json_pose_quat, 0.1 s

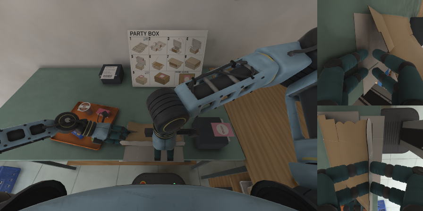R 244 -16 113, 0 0 -100, -100 1 0, 0, tips 19 -5 108, 19 6 106, -19 6 107, -19 -6 107. L 303 148 20, -1 -78 -62, -1 -62 79, 6, tips 19 11 131, 19 -11 131, -19 -11 131, -19 11 132. Base. Head 0 54. Camera 123 0 518, 58 0 -81, 0 -100 0
{"right": {"position": [0.244, -0.016, 0.113], "rotation": [0.001, -0.703, 0.711, -0.002], "gripper": 0.000, "thumb": [0.019, -0.005, 0.108], "index": [0.019, 0.006, 0.106], "middle": [-0.019, 0.006, 0.107], "ring": [-0.019, -0.006, 0.107]}, "left": {"position": [0.303, 0.148, 0.020], "rotation": [0.436, 0.900, -0.006, -0.002], "gripper": 0.006, "thumb": [0.019, 0.011, 0.131], "index": [0.019, -0.011, 0.131], "middle": [-0.019, -0.011, 0.131], "ring": [-0.019, 0.011, 0.132]}, "base": [0.000, 0.000, 0.000], "head": [0.001, 0.949]}

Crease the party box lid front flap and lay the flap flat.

{"right": {"position": [0.288, -0.016, 0.154], "rotation": [0.002, -0.703, 0.711, -0.003], "thumb": [0.019, 0.000, 0.103], "index": [0.019, -0.002, 0.100], "middle": [-0.019, -0.003, 0.100], "ring": [-0.019, 0.002, 0.102]}, "left": {"position": [0.303, 0.149, 0.014], "rotation": [0.434, 0.901, -0.005, -0.004], "gripper": 0.028, "thumb": [0.019, 0.012, 0.131], "index": [0.019, -0.032, 0.135], "middle": [-0.019, -0.033, 0.136], "ring": [-0.019, 0.011, 0.131]}, "head": [0.002, 0.948]}
